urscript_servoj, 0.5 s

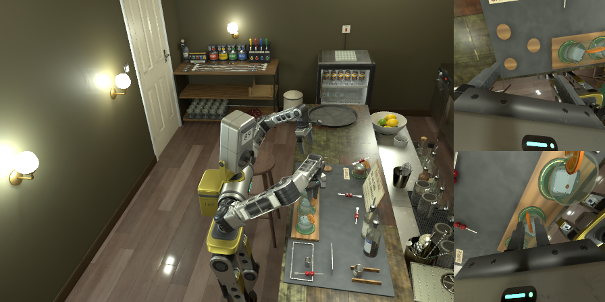R joints 125 5 -107 85 126 -82 121, 401 40 126, 0 0 -100, -75 -66 0, 22. L joints 130 77 -93 107 108 -109 13, 366 368 204, 20 -8 -98, -36 -93 0, 110. Torso joints 480. Base. Camera 361 -1300 1249, -22 82 -54, 98 20 -8
servoj([2.1827, 0.0806, -1.8687, 1.4811, 2.2044, -1.4296, 2.1140]) # right
rq_move(205) # right
servoj([2.2715, 1.3480, -1.6262, 1.8637, 1.8799, -1.9073, 0.2268]) # left
rq_move(0) # left
set_torso([0.480])
set_base([0.000, 0.000, 0.0000])

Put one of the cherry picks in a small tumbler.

servoj([2.2064, 0.0899, -1.8431, 1.4544, 2.2225, -1.4784, 2.0931]) # right
servoj([2.2723, 1.3484, -1.6256, 1.8652, 1.8802, -1.9079, 0.2279]) # left
set_base([0.000, 0.000, 0.0003])
